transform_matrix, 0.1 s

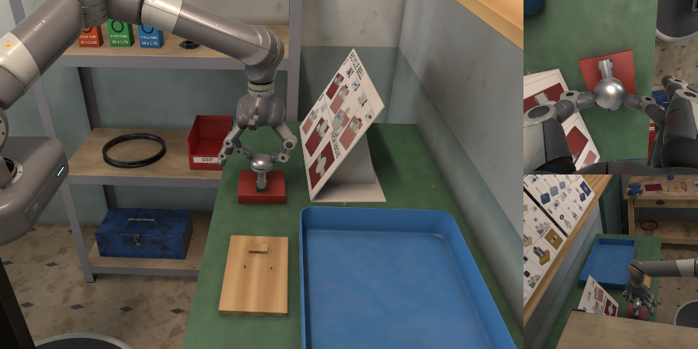R 579 292 921, 0 0 -100, -97 24 0, 44, tips 0 -37 159, 30 94 177, 0 31 160, -30 95 176. Camera 590 -734 1517, -1 85 -53, 100 1 0
matrix: -0.242 -0.970 0.001 0.579 -0.970 0.242 0.000 0.292 -0.001 -0.001 -1.000 0.921; gripper: 0.044; thumb: 0.000 -0.037 0.159; index: 0.030 0.094 0.177; middle: 0.000 0.031 0.160; ring: -0.030 0.095 0.176

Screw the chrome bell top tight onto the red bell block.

matrix: -0.485 -0.875 0.001 0.579 -0.875 0.485 0.000 0.292 0.000 -0.001 -1.000 0.919; gripper: 0.043; thumb: 0.000 -0.038 0.160; middle: 0.000 0.032 0.160; ring: -0.030 0.094 0.177
